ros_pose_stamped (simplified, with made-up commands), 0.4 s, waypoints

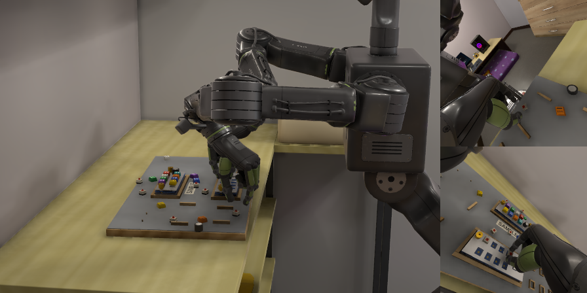R 391 -27 53, 0 -6 -100, 100 -2 0, 2, tips 15 34 125, 16 57 126, 7 45 64, -10 43 57, -22 41 53. L 333 168 57, 0 0 -100, 91 -41 0, 12, tips 15 -27 124, 15 -66 125, 7 -43 74, -10 -40 66, -22 -39 59. Base. Camera 174 1693 581, 13 -96 -26, -99 -13 0
right_pose: {position: {x: 0.3910, y: -0.0267, z: 0.0527}, orientation: {x: 0.713, y: 0.700, z: -0.020, w: 0.023}}
right_gripper: {position: 0.0016}
right_thumb: {thumb_x: 0.0152, thumb_y: 0.0343, thumb_z: 0.1246}
right_index: {index_x: 0.0159, index_y: 0.0569, index_z: 0.1256}
right_middle: {middle_x: 0.0065, middle_y: 0.0449, middle_z: 0.0643}
right_ring: {ring_x: -0.0100, ring_y: 0.0427, ring_z: 0.0572}
right_little: {little_x: -0.0215, little_y: 0.0407, little_z: 0.0525}
left_pose: {position: {x: 0.3332, y: 0.1675, z: 0.0572}, orientation: {x: -0.840, y: -0.543, z: 0.000, w: 0.000}}
left_gripper: {position: 0.0123}
left_thumb: {thumb_x: 0.0148, thumb_y: -0.0274, thumb_z: 0.1242}
left_index: {index_x: 0.0151, index_y: -0.0659, index_z: 0.1255}
left_middle: {middle_x: 0.0066, middle_y: -0.0434, middle_z: 0.0739}
left_ring: {ring_x: -0.0099, ring_y: -0.0404, ring_z: 0.0658}
left_little: {little_x: -0.0218, little_y: -0.0390, little_z: 0.0591}
base: {forward: 0.0000, left: 0.0000, turn_left: 0.000}

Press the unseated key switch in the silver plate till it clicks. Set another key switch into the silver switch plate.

right_pose: {position: {x: 0.3922, y: -0.0264, z: 0.0516}, orientation: {x: 0.713, y: 0.700, z: -0.021, w: 0.023}}
right_gripper: {position: 0.0000}
right_thumb: {thumb_x: 0.0149, thumb_y: 0.0347, thumb_z: 0.1241}
right_index: {index_x: 0.0159, index_y: 0.0564, index_z: 0.1251}
right_middle: {middle_x: 0.0065, middle_y: 0.0449, middle_z: 0.0641}
right_ring: {ring_x: -0.0101, ring_y: 0.0429, ring_z: 0.0570}
right_little: {little_x: -0.0211, little_y: 0.0407, little_z: 0.0526}
left_gripper: {position: 0.0129}
left_thumb: {thumb_x: 0.0150, thumb_y: -0.0269, thumb_z: 0.1242}
left_index: {index_x: 0.0151, index_y: -0.0669, index_z: 0.1255}
left_middle: {middle_x: 0.0066, middle_y: -0.0433, middle_z: 0.0739}
left_ring: {ring_x: -0.0099, ring_y: -0.0403, ring_z: 0.0651}
left_little: {little_x: -0.0215, little_y: -0.0390, little_z: 0.0592}
base: {forward: 0.0000, left: -0.0001, turn_left: 0.000}
